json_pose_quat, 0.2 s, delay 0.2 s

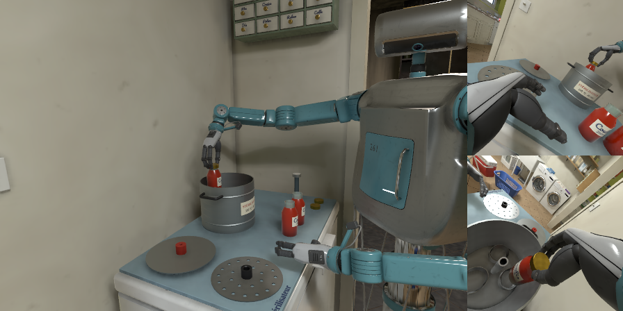R 588 -390 251, -1 0 -100, 61 79 0, 36, tips 16 20 124, 24 72 125, 7 72 125. L 376 -17 74, -5 -96 -29, -100 5 0, 95, tips 15 8 124, 21 -101 125, 4 -102 125. Base. Camera 665 719 504, -14 -97 -19, -99 15 -4
{"right": {"position": [0.588, -0.390, 0.251], "rotation": [0.004, -0.321, -0.947, 0.001], "gripper": 0.036, "thumb": [0.016, 0.020, 0.124], "index": [0.024, 0.072, 0.125], "middle": [0.007, 0.072, 0.125]}, "left": {"position": [0.376, -0.017, 0.074], "rotation": [0.433, 0.551, -0.582, 0.412], "gripper": 0.095, "thumb": [0.015, 0.008, 0.124], "index": [0.021, -0.101, 0.125], "middle": [0.004, -0.102, 0.125]}, "base": [0.000, 0.000, 0.000]}

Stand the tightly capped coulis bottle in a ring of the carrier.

{"right": {"position": [0.588, -0.390, 0.185], "rotation": [0.003, -0.322, -0.947, 0.001], "gripper": 0.021, "thumb": [0.018, 0.046, 0.117], "index": [0.022, 0.059, 0.122], "middle": [0.006, 0.059, 0.121]}, "left": {"position": [0.380, 0.019, 0.083], "rotation": [0.398, 0.596, -0.533, 0.449], "index": [0.021, -0.102, 0.125]}}
